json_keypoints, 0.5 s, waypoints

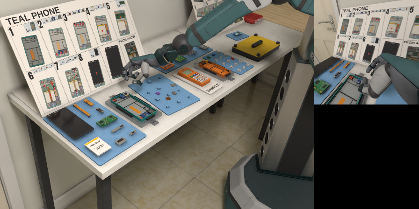R 249 -771 868, 57 -33 -75, -50 -87 0, 9, tips 17 30 106, 17 64 108, 6 43 74. Base. Camera 1251 -545 1507, -81 -10 -58, -16 98 7
{"arm": {"points": [180.4, -731.5, 957.6, 256.3, -758.9, 867.6, 241.7, -784.0, 867.7], "thumb": [17.5, 29.7, 106.5], "index": [17.5, 64.2, 108.3], "middle": [6.4, 43.2, 73.8]}, "base": [0.0, 0.0, 0.000]}

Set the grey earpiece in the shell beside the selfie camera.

{"arm": {"points": [151.6, -614.7, 1037.6, 227.9, -642.5, 948.0, 213.1, -667.6, 948.0], "thumb": [17.4, 29.7, 106.5], "index": [17.3, 64.1, 108.2], "middle": [6.4, 43.3, 74.0]}}
